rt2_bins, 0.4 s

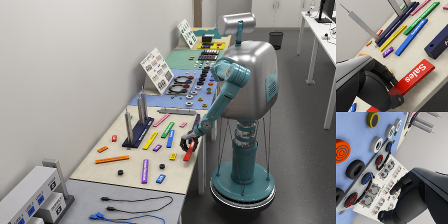R 549 -413 132, 93 -17 -32, 17 98 -1, 27, tips 15 17 124, 15 76 125, 7 44 74. L 101 533 49, 0 1 -100, -96 -29 0, 22, tips 15 -26 124, 21 -62 125, 4 -63 125. Base. Camera -656 1662 1005, 55 -69 -47, -80 -59 -6

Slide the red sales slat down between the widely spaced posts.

0 128 128 128 128 128 128 183 128 128 128 128 128 128 128 128 128 143 125 135 150 142 87 236 128 128 128 128 128 128 128 128 128 128 128 128
